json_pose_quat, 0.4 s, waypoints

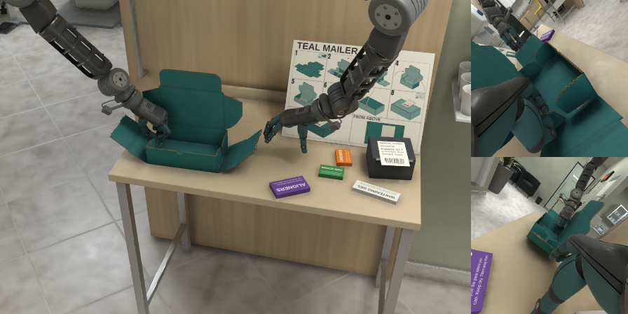R 117 -243 876, 3 23 -97, -19 96 22, 96, tips 15 -9 124, 21 101 126, 4 105 125, -13 102 122. L 52 149 831, 18 2 -98, -18 98 -1, 0, tips 17 -41 106, 19 -56 107, 7 -45 63, -10 -43 55. Base. Camera -1166 -656 1807, 74 33 -59, 40 -92 -1
{"right": {"position": [0.117, -0.243, 0.876], "rotation": [0.026, -0.092, 0.989, 0.115], "gripper": 0.096, "thumb": [0.015, -0.009, 0.124], "index": [0.021, 0.101, 0.126], "middle": [0.004, 0.105, 0.125], "ring": [-0.013, 0.102, 0.122]}, "left": {"position": [0.052, 0.149, 0.831], "rotation": [0.093, -0.088, 0.992, 0.004], "gripper": 0.000, "thumb": [0.017, -0.041, 0.106], "index": [0.019, -0.056, 0.107], "middle": [0.007, -0.045, 0.063], "ring": [-0.010, -0.043, 0.055]}, "base": [0.000, 0.000, 0.000]}

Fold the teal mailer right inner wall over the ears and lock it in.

{"right": {"position": [0.107, -0.199, 0.877], "rotation": [0.020, -0.089, 0.982, 0.163], "gripper": 0.084, "thumb": [0.015, -0.003, 0.124], "index": [0.021, 0.094, 0.126], "middle": [0.004, 0.094, 0.125], "ring": [-0.013, 0.096, 0.122]}, "left": {"position": [0.047, 0.149, 0.826], "rotation": [0.090, -0.087, 0.992, 0.007], "thumb": [0.021, -0.058, 0.096], "index": [0.023, -0.040, 0.097]}}
